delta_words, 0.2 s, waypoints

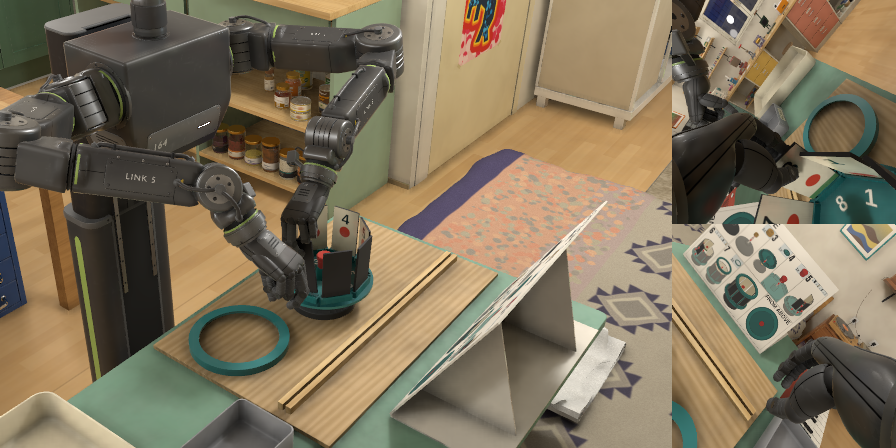R -53 747 986, 0 100 0, 93 0 -36, 19, tips 12 24 105, 20 55 106, 6 55 106, -8 34 55, -18 33 50. L -34 781 1168, 9 98 -16, 52 9 85, 0, tips 13 -32 104, 19 -44 105, 6 -43 105, -8 -36 47, -18 -35 43. Base. Camera 943, 2 53 85, 100 -4 0

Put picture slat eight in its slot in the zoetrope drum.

R right 0 open 1t500500500m500500500r500500499l500500499 L left 1 down 4 tipaway 1 tipleft 1t501487495i499505498m499507496r500501500l500500500 B500500500
